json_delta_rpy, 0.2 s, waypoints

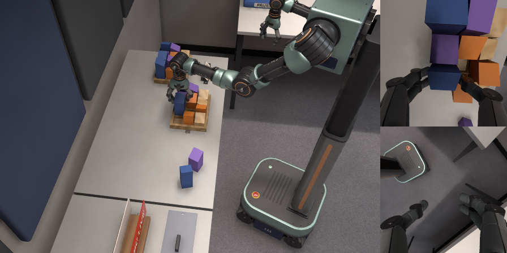R 382 -347 167, 0 0 -100, 92 -39 0, 59, tips 0 -39 145, 12 37 147, -12 38 147. L 595 240 113, 1 1 -100, -92 -38 -2, 45, tips 0 31 145, 12 -31 147, -12 -31 146. Base. Camera -57 1262 1365, 32 -55 -77, -87 -50 0

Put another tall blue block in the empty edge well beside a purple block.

{"right": {"position": {"x": 0.1, "y": 0.0, "z": 0.0}, "thumb": {"thumb_x": 0.0, "thumb_y": -0.2, "thumb_z": 0.0}, "index": {"index_x": 0.0, "index_y": 0.4, "index_z": 0.0}, "middle": {"middle_x": 0.0, "middle_y": 0.4, "middle_z": 0.0}}, "left": {"position": {"x": -0.1, "y": 0.0, "z": -0.1}, "grip": 0.42, "thumb": {"thumb_x": 0.0, "thumb_y": 4.4, "thumb_z": 0.0}, "index": {"index_x": 0.0, "index_y": -4.4, "index_z": 0.0}, "middle": {"middle_x": 0.0, "middle_y": -4.4, "middle_z": 0.0}}}
